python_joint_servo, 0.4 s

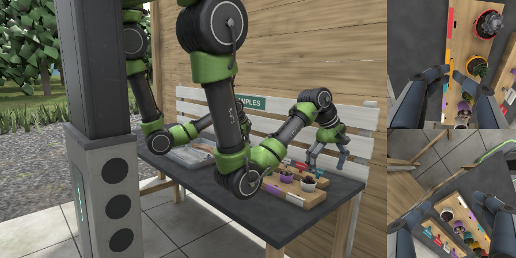R joints 7 8 120 -14 -90 -163, 525 -298 987, 0 1 -100, -88 48 0, 79, tips 0 -49 145, 12 48 146, -12 47 147. L joints -18 8 109 -12 -79 -164, 543 95 927, 0 1 -100, 100 0 0, 0, tips 0 8 145, 12 -9 147, -12 -9 147. Torso joints 654. Base. Camera -288 -658 1320, 58 78 -25, 80 -60 -1
right.servo_j([0.116, 0.141, 2.095, -0.240, -1.575, -2.839])
right.gripper.move(0.079)
right.move_thumb(0.000, -0.049, 0.145)
right.move_index(0.012, 0.048, 0.146)
right.move_middle(-0.012, 0.047, 0.147)
left.servo_j([-0.315, 0.136, 1.905, -0.213, -1.373, -2.855])
left.gripper.move(0.000)
left.move_thumb(0.000, 0.008, 0.145)
left.move_index(0.012, -0.009, 0.147)
left.move_middle(-0.012, -0.009, 0.147)
torso.move(0.654)
base.move(0.000, 0.000, 0.000)

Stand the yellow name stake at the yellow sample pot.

right.move_thumb(0.000, -0.048, 0.145)
right.move_middle(-0.012, 0.048, 0.147)
left.servo_j([-0.321, 0.119, 1.867, -0.218, -1.319, -2.838])
left.move_thumb(0.000, -0.005, 0.139)
left.move_index(0.012, 0.001, 0.142)
left.move_middle(-0.012, 0.002, 0.143)
